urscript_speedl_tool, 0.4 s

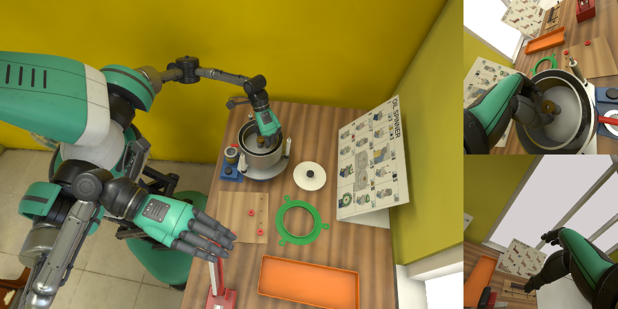R -94 557 148, 46 87 -19, 80 -50 -33, 96, tips 15 -12 123, 21 106 124, 4 106 125, -13 107 122, -28 104 102. L 46 934 591, 0 100 1, -41 -1 91, 27, tips 20 -14 125, 16 -70 125, 6 -43 74, -10 -40 66, -21 -39 59. Base. Camera 1129, -7 86 50, 100 8 0

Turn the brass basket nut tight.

speedl(in_tool([0.000, 0.000, 0.000, 0.00, 0.00, 0.00]), a=5) # right
rq_move(0) # right
set_thumb([0.000, 0.000, 0.000]) # right
set_index([0.000, 0.000, 0.000]) # right
set_middle([0.000, 0.000, 0.000]) # right
set_ring([0.000, 0.000, 0.000]) # right
set_little([0.000, 0.000, 0.000]) # right
speedl(in_tool([0.029, 0.078, 0.003, 0.00, 0.00, 0.00]), a=5) # left
rq_move(206) # left
set_thumb([-0.002, 0.000, 0.000]) # left
set_index([0.000, 0.000, 0.000]) # left
set_middle([0.000, 0.000, 0.000]) # left
set_ring([0.000, 0.000, 0.000]) # left
set_little([0.000, 0.000, 0.000]) # left
set_base([0.001, 0.000, -0.001])
